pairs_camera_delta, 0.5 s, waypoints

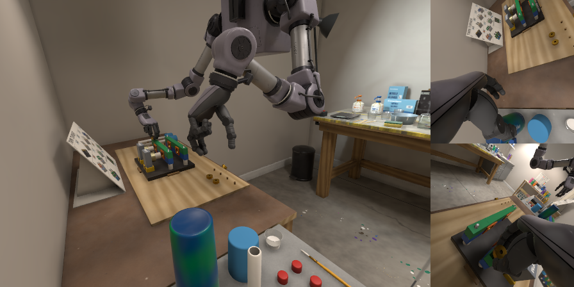R -350 -39 1177, 5 95 32, 77 16 -62, 25, tips 15 26 124, 22 66 126, 5 66 125, -11 40 66, -27 38 60. L 2 8 498, 22 98 -3, 85 -20 -48, 65, tips 15 -7 125, 24 -86 125, 5 -87 125, -11 -40 66, -27 -37 60. Base. Camera 466, -5 -95 -32

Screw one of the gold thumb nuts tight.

R: position x=+0 y=+0 z=+1 rotation rx=+1.5 ry=+20.9 rz=+7.2 grip=-20 thumb thumb_x=+3 thumb_y=+32 thumb_z=-12 index index_x=-1 index_y=-18 index_z=-6 middle middle_x=+0 middle_y=-15 middle_z=-6 ring ring_x=+0 ring_y=+0 ring_z=-5 little little_x=+0 little_y=+0 little_z=-4 | L: position x=+0 y=+0 z=+0 rotation rx=+0.1 ry=+0.0 rz=+0.0 grip=+1 thumb thumb_x=+0 thumb_y=+0 thumb_z=+0 index index_x=+0 index_y=+0 index_z=+0 middle middle_x=+0 middle_y=-1 middle_z=+0 ring ring_x=+0 ring_y=+0 ring_z=-1 little little_x=+0 little_y=+0 little_z=+0 | base forward=+0 left=+0 turn_left=+0.0
